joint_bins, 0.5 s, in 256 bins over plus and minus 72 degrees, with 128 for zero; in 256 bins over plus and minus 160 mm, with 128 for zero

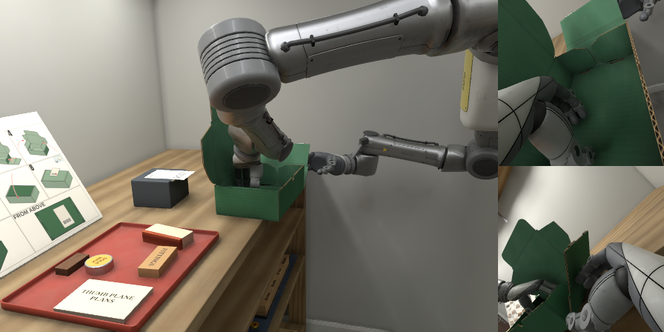R joints -7 23 -1 107 109 -44 1, 515 -180 894, 8 100 -4, 99 -7 15, 48, tips 13 19 134, 24 82 135, 6 83 135, -11 83 131. L joints 69 49 -98 109 39 -30 48, 590 58 868, 0 0 -100, -57 82 0, 43, tips 14 -19 133, 25 -79 134, 7 -78 134, -11 -81 132. Torso joints 779. Base. Camera 126 950 1226, 45 -85 -26, -89 -46 -4

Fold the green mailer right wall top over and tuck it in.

143 131 122 128 117 122 112 118 128 128 128 128 128 128 128 128 128 128 128 128 128 128 128 128 128 128 128 69 128 128 128 128 128 128 128 128 128 128 128 128 128 128 128 128
